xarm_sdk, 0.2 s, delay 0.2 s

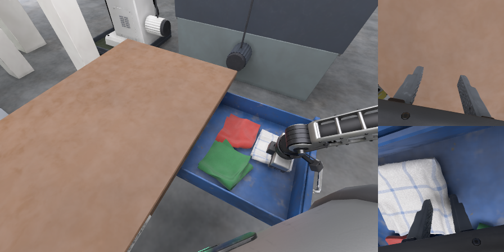R 289 -409 749, 14 -15 -98, -67 72 -21, 28. L 351 302 1032, 0 0 -100, 100 0 0, 56. Base. Head -19 52. Camera 111 -24 1331, 58 -20 -79, -32 -95 0
right.set_servo_cartesian([288.6, -408.5, 748.6, -168.1, -0.1, -137.0])
right.set_gripper_position(217)
left.set_servo_cartesian([351.2, 302.1, 1031.8, 179.8, 0.0, 90.1])
left.set_gripper_position(430)
base.move(0.0, 0.0, 0.0)
head.move(-18.9, 52.1)

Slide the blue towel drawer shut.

right.set_servo_cartesian([273.2, -391.8, 776.9, -168.9, 0.0, -137.2])
left.set_servo_cartesian([351.1, 302.1, 1031.8, 179.8, 0.0, 90.1])
base.move(0.0, 0.1, 0.0)
head.move(-18.8, 52.0)
